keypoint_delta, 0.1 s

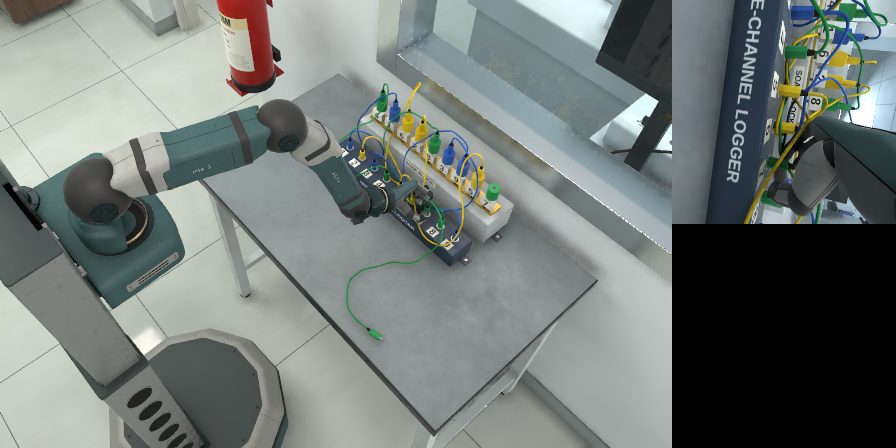R 226 1257 903, 78 58 -24, 38 -14 92, 6, tips 17 31 107, 18 62 107, 7 42 71. Base. Camera 2125, -1 82 57, 100 1 0

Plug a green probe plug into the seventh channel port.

R500501499498500492504498506t501496500i499507501m500500502
